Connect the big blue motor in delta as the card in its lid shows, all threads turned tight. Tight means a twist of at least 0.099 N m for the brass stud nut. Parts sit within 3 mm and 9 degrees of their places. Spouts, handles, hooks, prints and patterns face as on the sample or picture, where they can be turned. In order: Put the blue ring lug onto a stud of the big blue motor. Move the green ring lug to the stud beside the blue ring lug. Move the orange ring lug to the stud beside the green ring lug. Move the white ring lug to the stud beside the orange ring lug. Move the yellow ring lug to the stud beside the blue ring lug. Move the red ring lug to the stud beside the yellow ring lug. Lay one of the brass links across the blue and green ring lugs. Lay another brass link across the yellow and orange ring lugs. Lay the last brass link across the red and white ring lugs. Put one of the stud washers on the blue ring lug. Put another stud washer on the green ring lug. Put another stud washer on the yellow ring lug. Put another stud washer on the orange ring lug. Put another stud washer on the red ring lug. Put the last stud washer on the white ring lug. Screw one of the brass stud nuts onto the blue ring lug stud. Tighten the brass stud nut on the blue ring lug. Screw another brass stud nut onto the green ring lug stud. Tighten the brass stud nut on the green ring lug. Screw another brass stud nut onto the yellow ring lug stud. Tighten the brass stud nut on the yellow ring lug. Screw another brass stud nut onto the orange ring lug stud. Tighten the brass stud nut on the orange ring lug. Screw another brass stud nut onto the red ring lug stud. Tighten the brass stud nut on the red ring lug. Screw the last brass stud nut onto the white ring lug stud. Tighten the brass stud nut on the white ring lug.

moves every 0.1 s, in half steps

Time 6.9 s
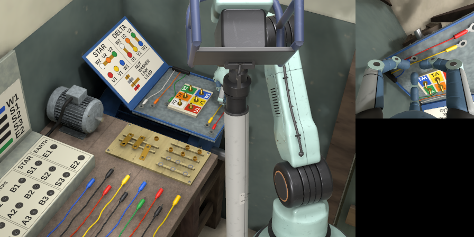C543 R550828629500600503400500491023t500481633i517509632m483509632e568715558

R499514499503500500500
R500510500
R500504500
hold
hold
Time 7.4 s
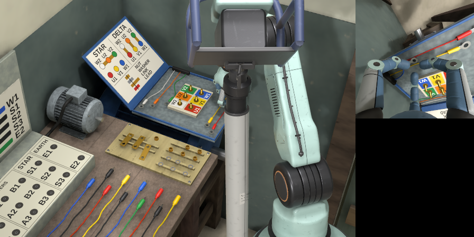C543 R550830629500600504400500491023t500481633i517509632m483509632e568715559

hold
hold
R500508503503504500500
R500518506506508500500
R499524504507508499500
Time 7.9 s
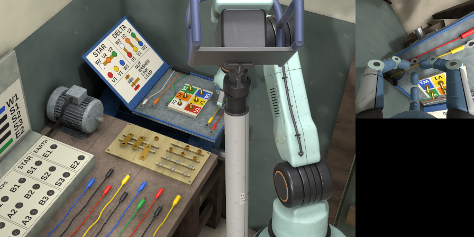C543 R550833630500600507400500495023t500481633i517509632m483509632e567716559

R499526501507508499500
R500522500
R500518500
R500514500500502500500
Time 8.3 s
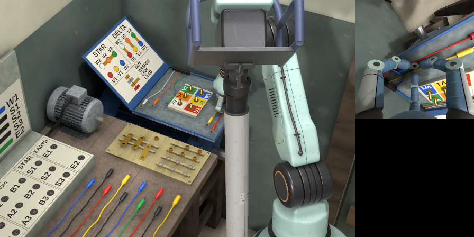C543 R550837630501600509400501498023t500481633i517509632m483509632e566717561

R500508500
hold
R500502500
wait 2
Rt500505500i496498500m504498500
hold
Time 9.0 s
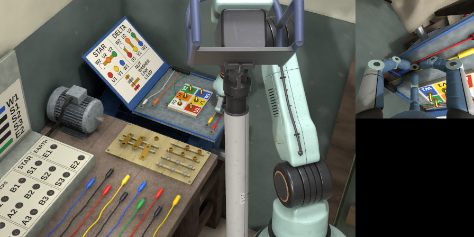C543 R550838630501600510400501498021t500482633i516509632m484509632e566717561

Rt500505500i496498500m504498500
Rt500504500i496498500m504498500
Rt500504500i496498500m504498500
R500502500t500502500i498499500m502499500
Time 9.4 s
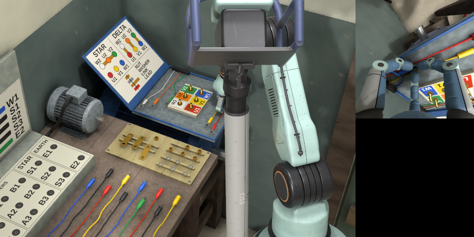C543 R550838630501600510400501498012t500487633i512507633m488507633e566717561

Rt500502499i496498498m504498498
Rt500503498i494497496m506497496
hold
hold
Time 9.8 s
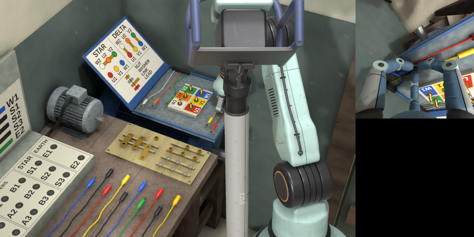C543 R550838630501600510400501498011t500488633i512507633m487507633e566717561

R500494500
R500486500
R500478500499508501500
R499472501499520501500
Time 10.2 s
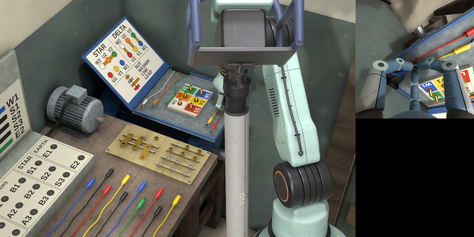C543 R550834630501600509400501503011t500488633i512507633m487507633e567716560

R493468504497528503500
R487466507497534503500
R480468514497538503500
R475472517496538504500
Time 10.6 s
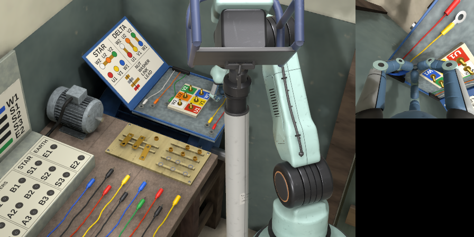C543 R546827632501600507404499529011t500488633i512507633m487507633e566715559

R470480519496538504500
R466486520497536503500
R465490522497536503500
R465492522497538503500
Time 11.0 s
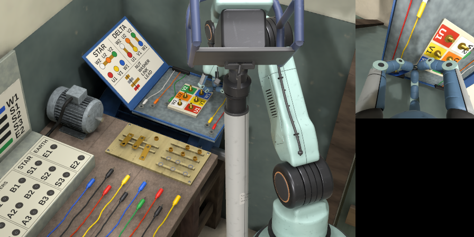C543 R539824637500600504417498555011t500488633i512507633m487507633e564719562

R465498522497538503500
R465502522497536503500
R465508522497536503500
R469512520496538501500
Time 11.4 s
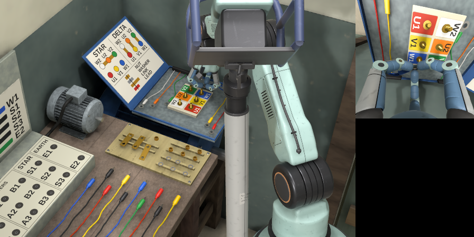C543 R531825641500600502436499577011t500488633i512507633m487507633e560725566

R482516513496538501500
R492518506499536501500
R496514501499530501500
R499510501499522501500
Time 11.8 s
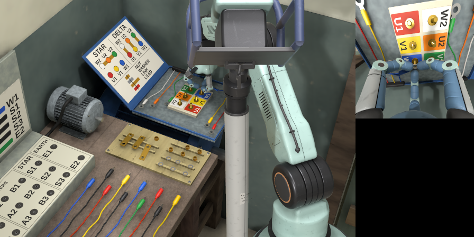C543 R529828643499600500457500590011t500488633i512507633m487507633e558729569

R501506501500512500500
R501502499500504500500
hold
hold
hold
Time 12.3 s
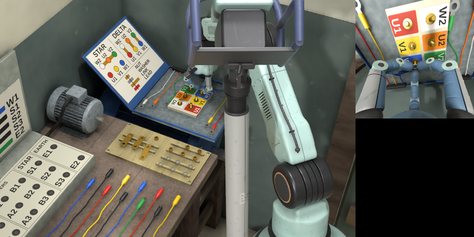C543 R530829643499600499461500592011t500488633i512507633m487507633e558729569

R500504503
R500510503
R501512501
R501512501
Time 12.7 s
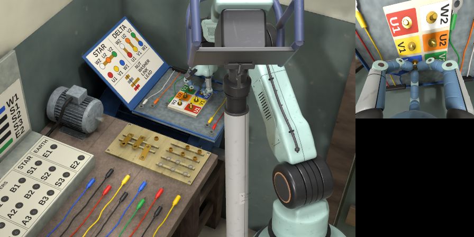C543 R530831643499600499461500592011t500488633i512507633m487507633e558730570

R500510500
R500508500
hold
R500502500
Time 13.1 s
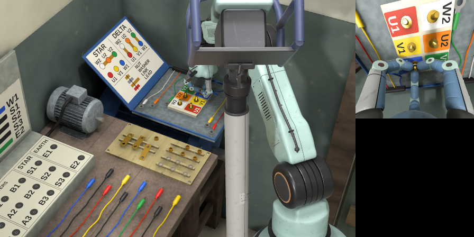C543 R530832643499600499461500592011t500488633i512507633m487507633e558731570

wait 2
Ri496497497m505497497
Rt500501499i498499499m502499499
Rt500499500i501501500m499501500
Rt500496500i503502500m497502500
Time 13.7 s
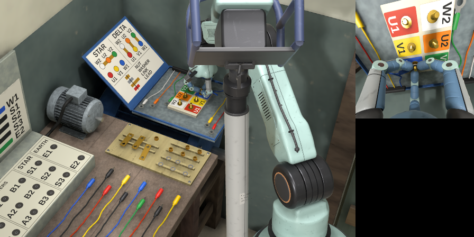C543 R530832643499600499461500592012t500487633i512507633m487507634e558731570

Rt500494500i505503500m495503500
Rt500491500i507504500m493504500
Rm495503499
hold
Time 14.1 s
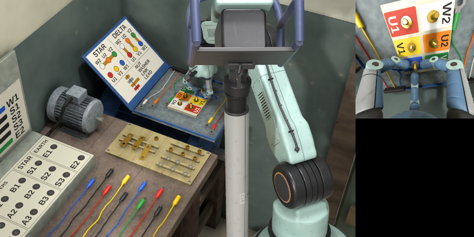C543 R530832643499600499461500592027t500479633i519511633m481511633e558731570

Ri501501499
hold
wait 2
R500488500t500490501i510505503m490506503
R499476499500498500500t500486508i515508511m486508511
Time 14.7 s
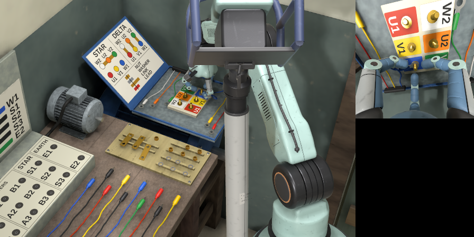C543 R530832643499600499461500592034t500475633i521513633m478513633e558731570

R490462499501492501500t500483512
R477452497501484504500i510506508m490506508
R453454493503476506500i505503504m495503504
R431462491504470507500t500498502
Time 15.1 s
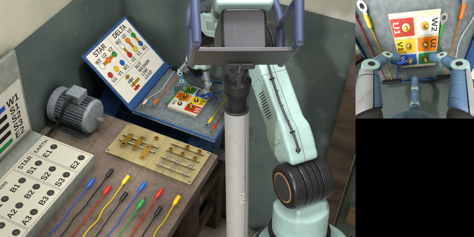C543 R524822642496600501450498587068t500458645i537521645m463521645e557727567

R418476489504468507500t500499500
R412486489504468507500t500499500
R415498489506468508500
R421506489507468507500
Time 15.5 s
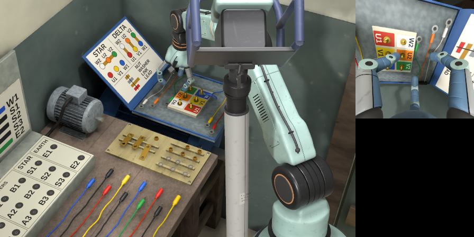C543 R505819640491600503431491572070t500457646i538522646m463522646e551729566

R438516492507468507500
R458520495507468507500
R477522497509468508500
R493520499509470506500
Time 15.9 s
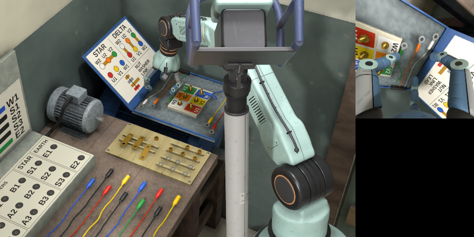C543 R495823639485599505416484552070t500457646i538522646m463522646e547731566

R500514500507474504500
R500510500506480506500
R501506501503490503500
hold
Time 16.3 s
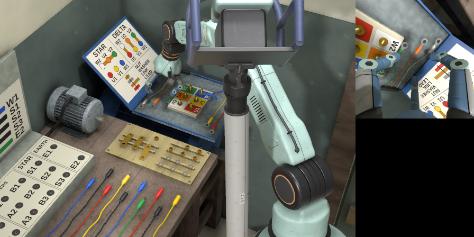C543 R495825639481598507410480538070t500457646i538522646m463522646e548731566

R500500500500500500500
hold
hold
R500508503
R501518507
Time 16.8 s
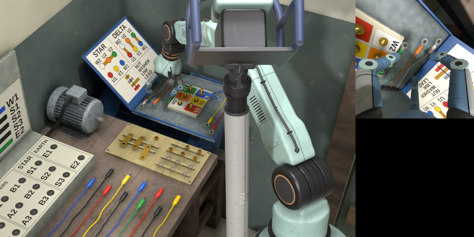C543 R495826639481598507410480538070t500457646i538522646m463522646e548731566

R500522506
R500520503
R500514500
R500510500
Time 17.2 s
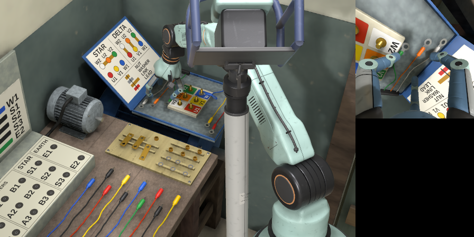C543 R495830640481598507410480538070t500457646i538522646m463522646e548733567

R496506501
R489504506
R483504511
R482502513
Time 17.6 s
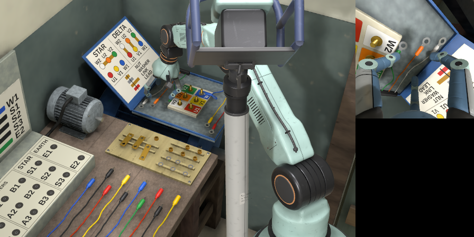C543 R493831641481598507410480538070t500457646i538522646m463522646e546736568

R485500510
R487500507
R493498504
R499494501
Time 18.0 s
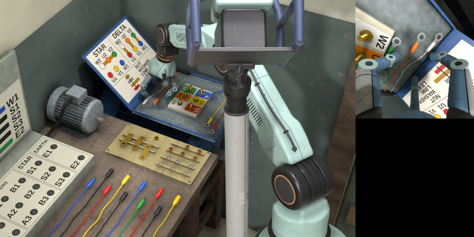C543 R490830643481598507410480538071t500457646i538522646m463522646e545738569

R500486500
R500482500
R500488500
hold
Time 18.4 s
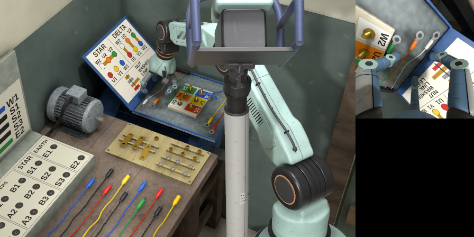C543 R490828643481598507410480538071t500457646i538522646m463522646e545737569

hold
R501492496500492500500
R501482490500482500500
R498480479501474499500
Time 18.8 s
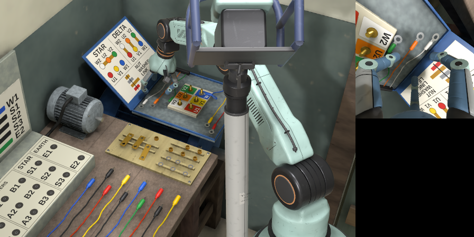C543 R490826642480598506408480532071t500457646i538522646m463522646e546736568

R497482469500470497500
R497488463499468499500
R497496460499466499500
R498502462500468500500
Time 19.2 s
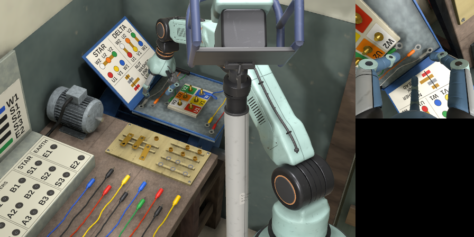C543 R490823634481598501402481509071t500457646i538522646m463522646e546731565

R500508466500468500500
R500512480500468500500
R499516493499468501500
R499514499499472501500
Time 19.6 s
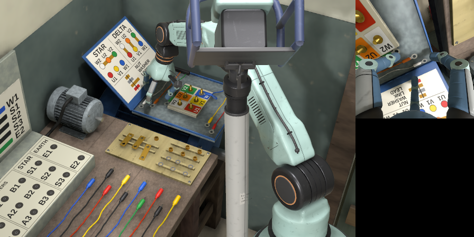C543 R490826629480598496403480484070t500457646i538522646m463522646e546731564

R500508500500480500500
R501506499500490500500
hold
hold
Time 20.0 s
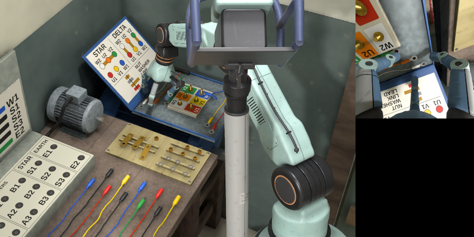C543 R490827629481598494405480475070t500457646i538522646m463522646e546732565

R500500500500500500500
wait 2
R500510503
R499520504
R500522503
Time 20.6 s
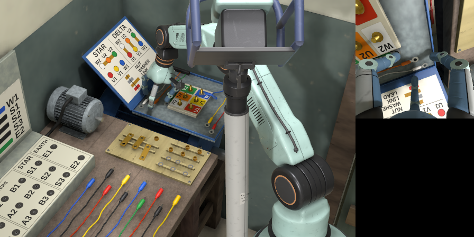C543 R489830629481598494405480475070t500457646i538522646m463522646e545733566

R501518501
R500514500
R499510499
R496504501
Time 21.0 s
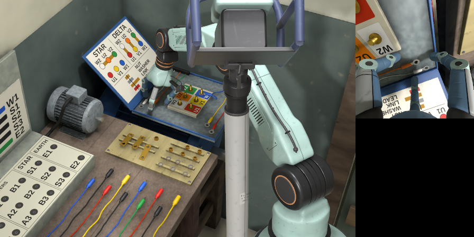C543 R489832629481598494405480475070t500458645i538522646m463522646e545735567

R490504504
R482504504t500499500
R476502507
R479502507
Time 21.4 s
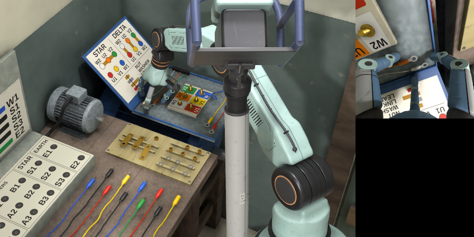C543 R486832631481598494405480476071t500457645i538522646m463522646e543737567

R484502504
R493500501
R497496500
R497488500
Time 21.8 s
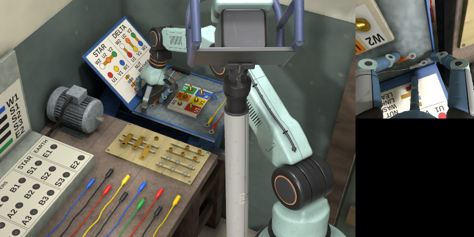C543 R484832631481598494405480475071t500457645i538522646m463522646e542739568

R500482500
R500488500
hold
hold
hold
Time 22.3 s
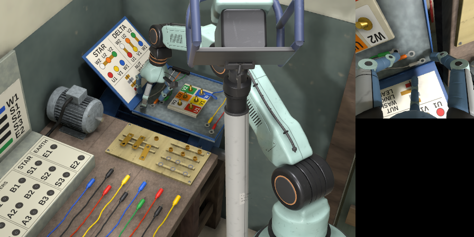C543 R484830631481598494405480475071t500457645i538522646m463522646e542738567

R504492501500506494500t500507494i489494487m510494487
R511484503498514487500t500511489
R521486504497520483500t500511489i491495490m509495490
R531492508496524479500t500509493i492495497m509495497
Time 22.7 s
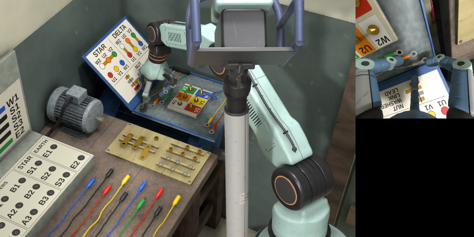C543 R487827632488599494402487484047t500468635i526516633m473516634e542738567

R535498510497528477500i490494499m509495499
R531506508500528477500t500503499i495497500m505497500
R518512504501526476500t500504500i496497500m505497500
R506514500501526476500t500506500m503498500
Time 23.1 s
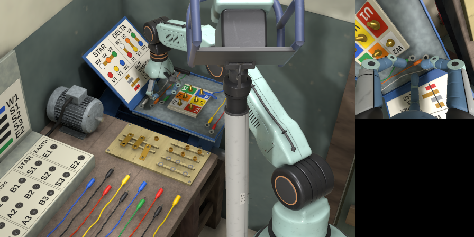C543 R494828633504600494400504505031t500474633i519511633m481511633e540742568

R500514500503522480500t500503499i498499498m502499498
R497510500503516486500t500507496i491495494m508495494
R500504500500508492500t500501499i497498498m503498498
R500502500500502497500t500505498i493496497m507496497
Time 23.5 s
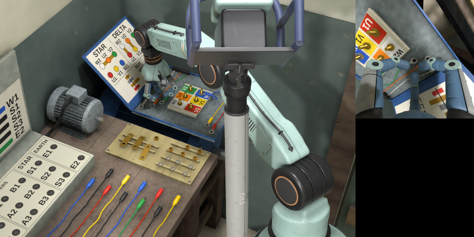C543 R494830633515599494403516518017t500480630i513507629m487507629e536748569

Rt500500501i501501502m499501502
R500500500500500500500t500500502i504503503m496503503
hold
R500500500i504502502
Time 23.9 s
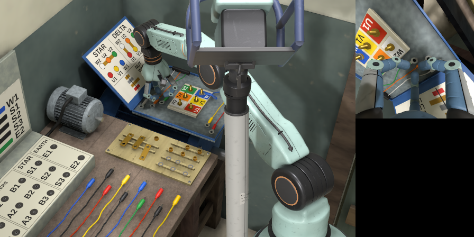C543 R494830633515599494403516518021t500480632i515509632m485509632e536749569

hold
hold
R503508500499502501500
R507518499496504501500
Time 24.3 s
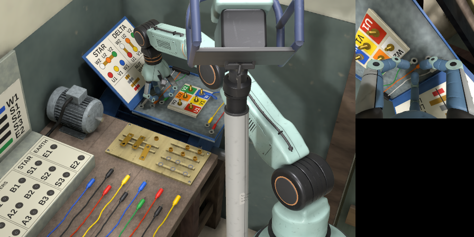C543 R494831633515599494403516519023t500480633i517510633m484510632e536749569

R506524500496506501500
R504526501496506501500
R503522500
R500518500
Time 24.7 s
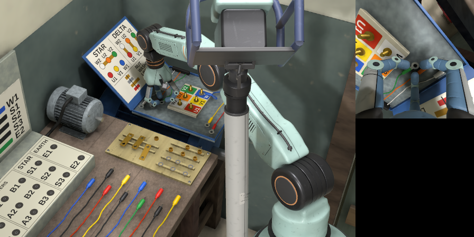C543 R495836633514599490404515522023t500480633i517510633m484510632e536751571

R500512500
R500508500
hold
Rm499500501
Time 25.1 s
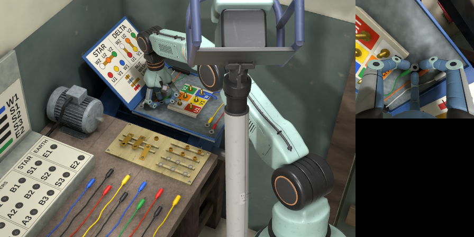C543 R495837633514599491404515522022t500481632i517510633m484510632e536752571

hold
hold
Rm499501501
hold
